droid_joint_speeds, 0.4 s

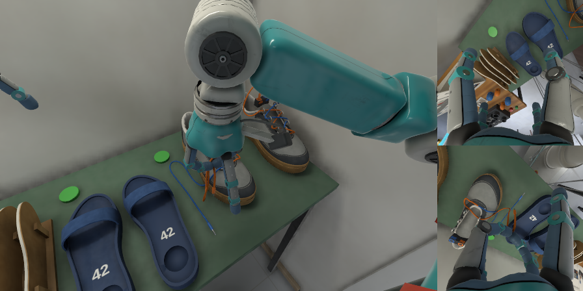R joints 16 25 -38 119 26 -108 -27, 336 -177 184, 12 0 -99, 19 98 2, 0, tips 0 -5 113, 84 0 118, 0 7 113, -79 0 120. L joints 74 30 -69 84 -101 89 -23, 479 88 312, 0 0 -100, 0 -100 0, 126, tips 0 73 123, 73 0 123, 0 -73 123, -73 0 123. Torso joints 665. Base. Head -36 44. Camera 142 -48 463, 58 -42 -70, -59 -81 0

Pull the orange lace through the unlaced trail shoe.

[-0.22, 0.05, -0.19, -0.12, -0.05, 0.24, -0.19, 1.00, 0.000, 0.000, 0.000, 0.000, 0.000, 0.000, 0.000, 0.000, 0.000, 0.000, 0.000, 0.000, 0.00, 0.00, 0.00, 0.00, 0.00, 0.00, 0.00, 0.00, 0.000, 0.000, 0.000, 0.000, 0.000, 0.000, 0.000, 0.000, 0.000, 0.000, 0.000, 0.000, 0.001, 0.000, 0.000, 0.000, 0.00, 0.00]
